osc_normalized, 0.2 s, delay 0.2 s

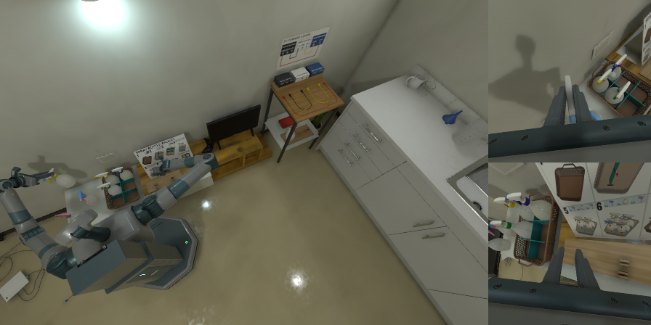R 461 -309 173, 42 47 -78, -17 -80 -58, 24. L 757 228 404, 41 -47 -78, -77 -64 -1, 16. Base. Camera -426 -447 1708, 32 -30 -90, -61 -79 4

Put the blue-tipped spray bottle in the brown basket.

[0.000, 0.000, 0.000, 0.000, 0.000, 0.000, 0.62, -0.104, -0.302, -0.006, 0.003, 0.015, -0.160, 1.00, 0.000, 0.000, 0.000]
